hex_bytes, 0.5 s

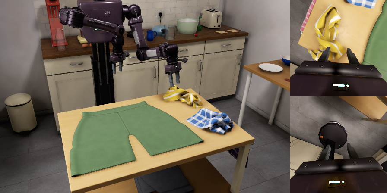R -191 656 1621, -7 100 5, -59 0 -80, 54. L 184 655 1417, 15 98 -14, -66 0 -75, 55. Base. Camera 1597, 0 47 88, 100 0 0

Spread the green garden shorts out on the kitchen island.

7FE7FA7FF8008008008287FB7FA7FC8008008007FFD15C9F61D
